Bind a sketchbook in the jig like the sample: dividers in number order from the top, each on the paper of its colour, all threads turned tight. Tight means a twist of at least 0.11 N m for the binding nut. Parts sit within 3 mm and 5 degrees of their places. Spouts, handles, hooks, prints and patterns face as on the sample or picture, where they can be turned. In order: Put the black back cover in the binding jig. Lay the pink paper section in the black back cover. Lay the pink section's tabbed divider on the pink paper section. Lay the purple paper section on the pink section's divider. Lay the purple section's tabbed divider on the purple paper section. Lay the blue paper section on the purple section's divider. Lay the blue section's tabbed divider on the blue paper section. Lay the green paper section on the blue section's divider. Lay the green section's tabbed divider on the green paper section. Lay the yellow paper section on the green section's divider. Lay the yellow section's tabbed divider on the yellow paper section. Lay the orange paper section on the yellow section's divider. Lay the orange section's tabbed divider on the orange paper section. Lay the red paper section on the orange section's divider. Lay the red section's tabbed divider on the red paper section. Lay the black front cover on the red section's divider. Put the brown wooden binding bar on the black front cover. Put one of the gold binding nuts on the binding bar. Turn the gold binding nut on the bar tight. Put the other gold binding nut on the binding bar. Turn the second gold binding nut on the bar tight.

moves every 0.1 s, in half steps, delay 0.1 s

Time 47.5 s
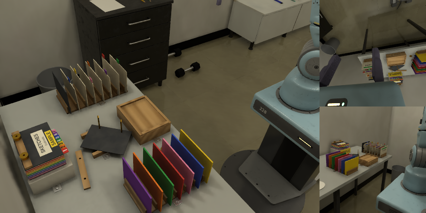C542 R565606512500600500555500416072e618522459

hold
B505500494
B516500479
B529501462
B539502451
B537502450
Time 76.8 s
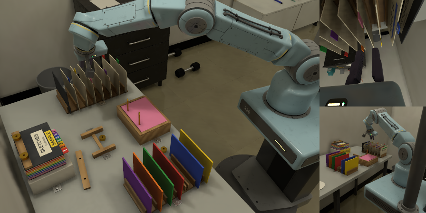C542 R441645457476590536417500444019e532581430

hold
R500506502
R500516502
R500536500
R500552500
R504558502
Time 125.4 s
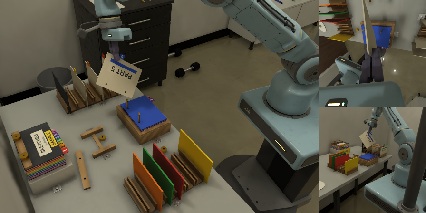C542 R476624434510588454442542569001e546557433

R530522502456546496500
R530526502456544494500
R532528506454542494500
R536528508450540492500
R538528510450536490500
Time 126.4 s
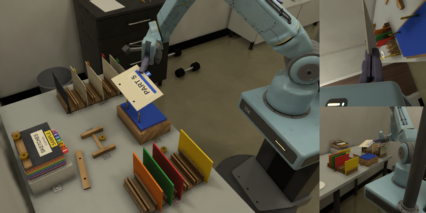C542 R496640439467521408502598522001e545563459

R518566506478510490500
R510560502490504496500
R504540500498500498500
R500520500
hold
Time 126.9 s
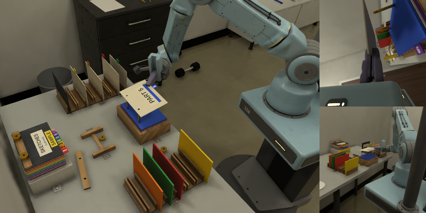C542 R499655441463510408510599507001e540574466

hold
hold
R500504500
R500506500
R500510500
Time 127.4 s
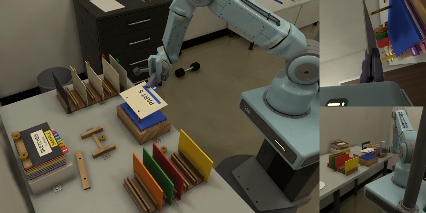C542 R499656441463511408510599508001e540575466

R500516500
R500526500
R500534500
R500538500
R500538500
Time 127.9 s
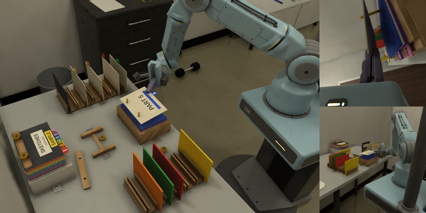C542 R499663441463511408510599508001e537582467

R500528500
R500516500
hold
hold
hold
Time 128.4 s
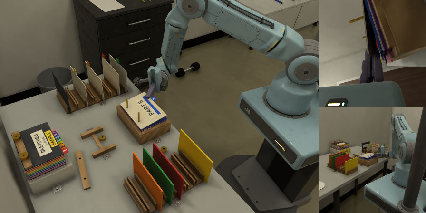C542 R499668441463511408510599508001e536585468

R500500500500500500513
hold
hold
hold
R504500502
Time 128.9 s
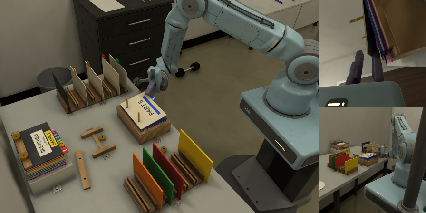C542 R499668441463511408510599508019e536585468

R510500506
R520498514
R532498520
R536494524
R532484524500498502500
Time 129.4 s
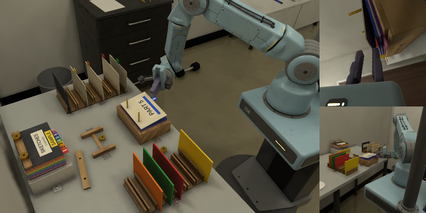C542 R506667445462511408510599508019e539584473

R526476514504490504500
R516474496508478508500
R510478474512464514500
R508484458516452520500
R508488448518444524500
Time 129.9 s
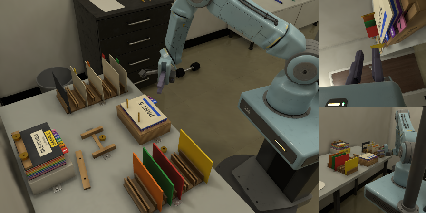C542 R510661442486517402495598518019e541577471

R508492448518442524500
R506492448518440526500
R506492448518442528500
R506492448516444528500
R506492446514442528500
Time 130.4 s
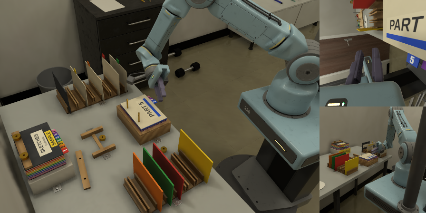C542 R512659427532536412459589522019e539573457

R504492446514442530500
R504492446514444534500
R502490444514446534500
R500490442514446536500
R498490440512448538500
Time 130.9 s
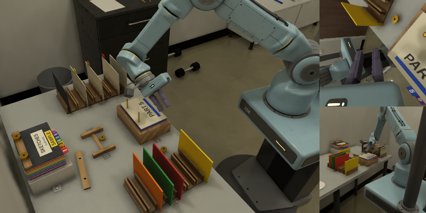C542 R513656411556561444427568502019e540566438

R498488436512450540500
R496488432514452540500
R494488428516454544500
R492486424516458546500
R490484418518460548500
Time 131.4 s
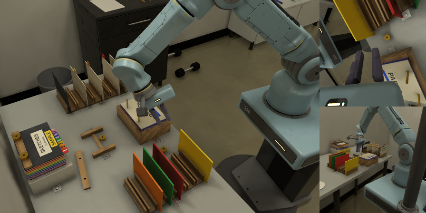C542 R512653392543587478411536471019e550555417

R488482414522464550500
R486480408526468552500
R486480408530472550500e566484410
R488482408532476546500
R490494424528482538500
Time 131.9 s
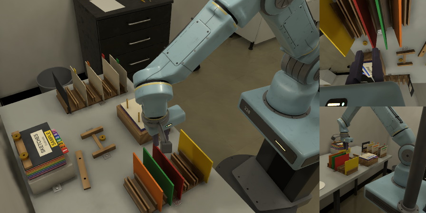C542 R508648367501600510414506449019e567550392

R492518446522488528500
R494542470514494516500
R500558490
R506556502500500502500
R508538508
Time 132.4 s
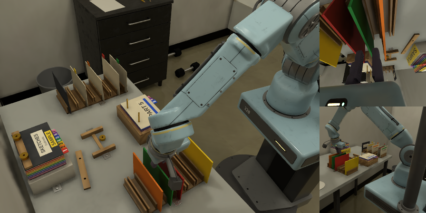C542 R508658359486597520417500444019e570557379

R508520506
R504510502
R502504502
hold
hold
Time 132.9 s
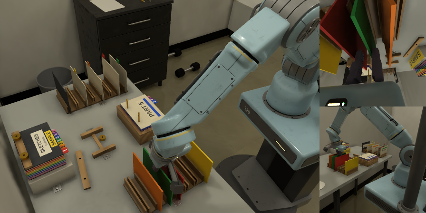C542 R509661360486597520417499444019e570558378

hold
R500500500500500500481
hold
hold
hold
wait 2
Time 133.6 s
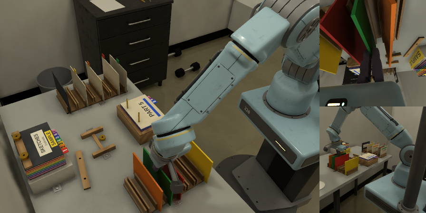C542 R509661360486597520417499444003e570558378

R500498500
R500482500
R500458500
R500424498
R500398500
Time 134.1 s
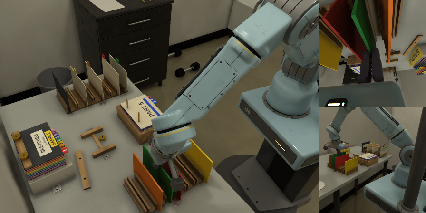C542 R509655360486597520417499444003e573553381

R500388504500504498500
R500394508496508496500
R502424518486518492500
R504454532476532484500
R502480542470542480500
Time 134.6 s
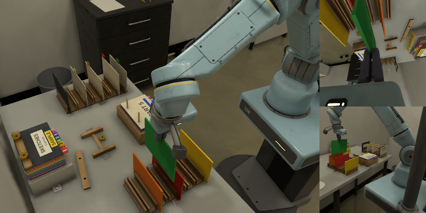C542 R509630362490598516413499451003e578544389

R502492546466546478500
R504496548464548476500
R502496550464548476500
R502496550464548476500
R502498548464550476500
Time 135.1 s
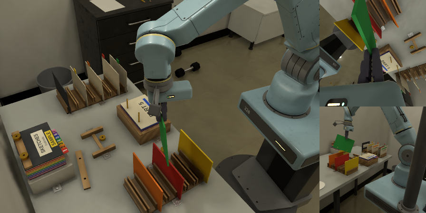C542 R510627376513597479401512494003e572538409

R500504548464550476500
R498508548464548476500
R498510548464548476500
R498514550464548476500
R498520550464548476500
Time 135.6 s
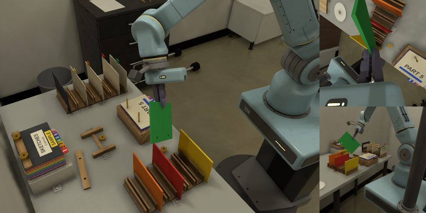C542 R510628389514579441413539531003e566539424

R496522550464548476500
R494524550466548478500
R496528550466548478500
R496532552464548476500
R494532554464548476500
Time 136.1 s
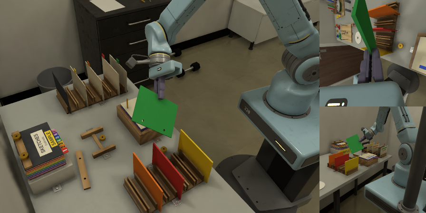C542 R508635404495553415444569546003e558545438

R492530552464548478500
R492532554464550478500
R492532556464548476500
R492532556464548476500
R492532558466548478500
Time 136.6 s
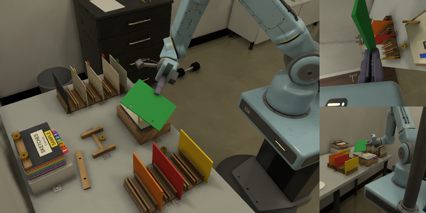C542 R506644419463526411482592535003e550556453

R492534558466548478500e480544558
R494534550470542480500
R496532540476532484500
R498526524486520490500
R498520510494510496500
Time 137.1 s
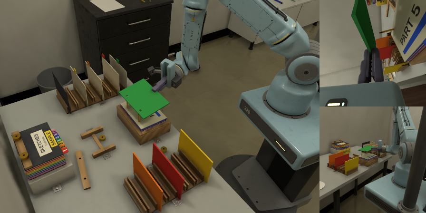C542 R504653433434513426508599510003e545566465

R500510502
R500504500
hold
hold
R500502500
R500504500
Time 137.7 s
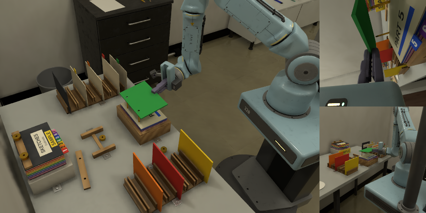C542 R504655433433512427509599508003e544568466

R500510500
R500516500
R500524500
R500532500
R500538500
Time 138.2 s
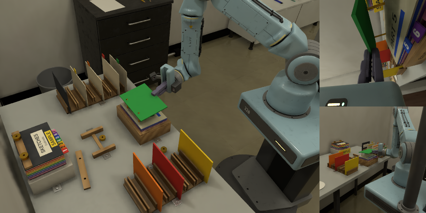C542 R504660433433512427509599508003e542573467

R500536500
R500526500
R500514500
R500506500
hold
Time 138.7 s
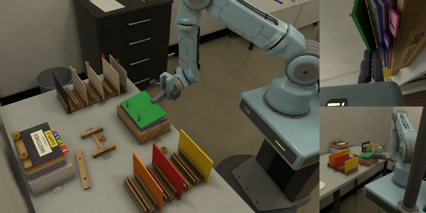C542 R504667433433512427509599508003e539579469

hold
hold
hold
R500500500500498500513
hold
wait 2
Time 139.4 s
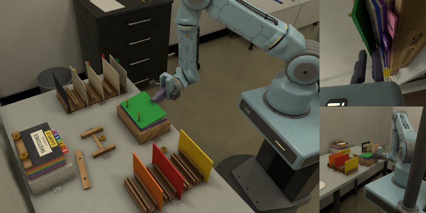C542 R504667433433512427509599508019e539579469

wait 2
R504498502
R510498506
R518498512
R528496520
R530486524500498502500
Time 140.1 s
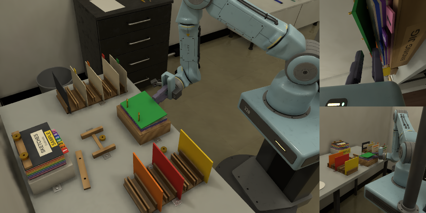C542 R507667435433513426509599508019e541579472

R522474524504494504500
R506472522512484508500
R490476520522470514500
R480480522528460518500
R476484522532456520500
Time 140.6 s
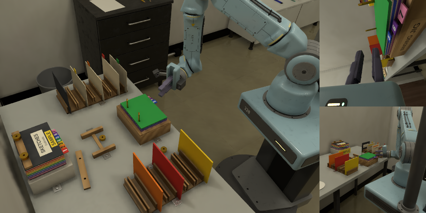C542 R510661441442516420501598518019e545572474

R474486524534454522500
R472488524534454524500
R472488526534454524500
R472488526534452522500
R472488526534454522500
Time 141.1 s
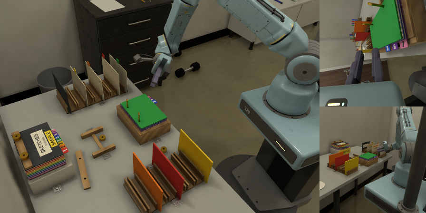C542 R502656448478538410464583543019e546567469

R472490528534454522500
R472490530536454522500
R470490530536454522500
R470488530534452522500
R470488530534452522500
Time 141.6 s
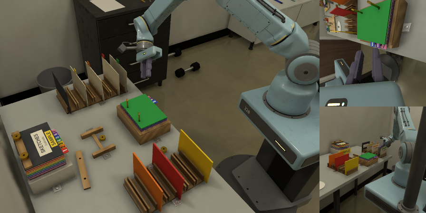C542 R494653456505565424429556543019e544567464

R470488532534454522500
R470488532534454524500
R468490532534454524500
R466488534536454522500
R466486534536454522500
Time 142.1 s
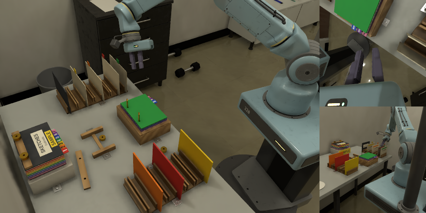C542 R486650465516588455405527518019e543567458

R466486532534454522500
R464486534534452522500
R464486534534454522500
R464484534534454524500
R462482532536454524500
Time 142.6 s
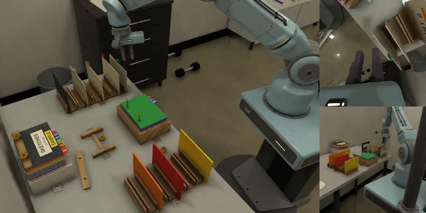C542 R476646475508599492402506480019e543564451

R464486532534456522500
R466492528530460520500
R474510522524468516500
R484538512514480510500
R494560506506492506500
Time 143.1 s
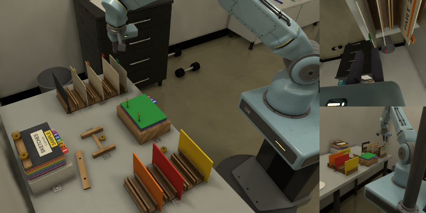C542 R467645482488597519416500446019e543563447

R500570504
R504560502502500500500
R506542504
R506526502
R504512502
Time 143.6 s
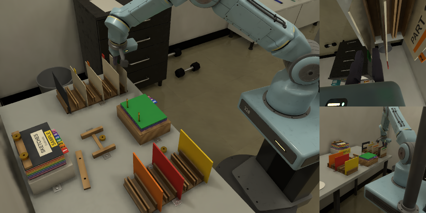C542 R468660483486597521417500444019e539569448

hold
hold
R500500500
hold
hold
R500500500500500500481
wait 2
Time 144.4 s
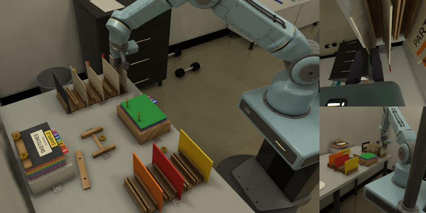C542 R468661483486597521417500444013e539569448

hold
hold
hold
R500490500
R500474500
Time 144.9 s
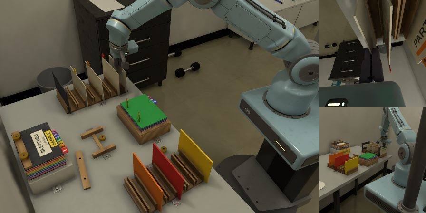C542 R468660483486597521417500444001e540568448

R500446500
R500414500
R500392498
R502384500
R504396498496508498500
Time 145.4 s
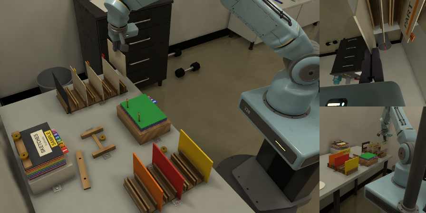C542 R468640483486597521417500444001e545560447

R508416492490520496500
R512450484484532492500
R518476478478546488500
R524494476474554486500
R524500472472556486500e494510516
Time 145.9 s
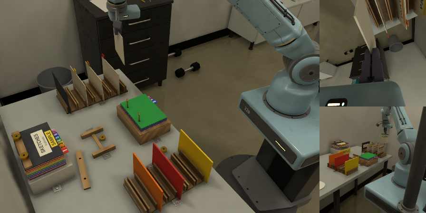C542 R473623478499600507403501476001e548556447

R522502472472556486500
R522500472470556488500
R522502470470554490500
R522502470468554492500
R520508468466554492500
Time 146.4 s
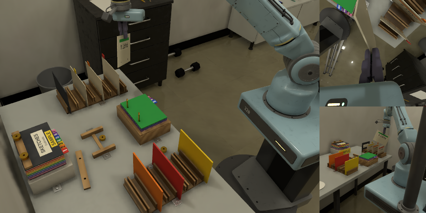C542 R479624470505597477404512527001e549556450

R520514468466554492500
R520516468466554494500
R522518468466554494500
R522520468464554494500
R520520468462552496500
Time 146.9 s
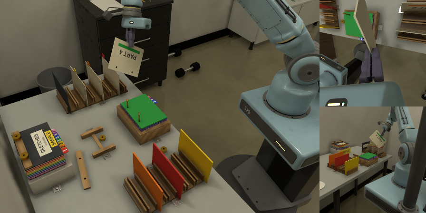C542 R484628461491584446430533564001e553551452

R520520466460548496500
R522520466460546496500
R524522466458546496500
R524522464456544496500
R524526462454542494500
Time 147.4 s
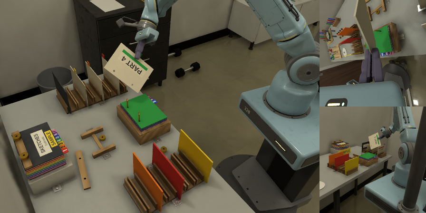C542 R490634451465559427463563569001e556549455

R526530462452540492500
R530534460450538490500
R532536460450534488500
R532538458448532486500
R534542458448528480500
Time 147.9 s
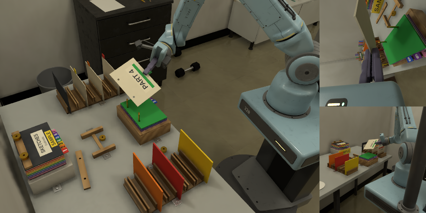C542 R498644441442527423492592539001e552555461

R532544462452524480500
R528542468460518482500
R518534478474512486500
R508524490488506492500
R504514496
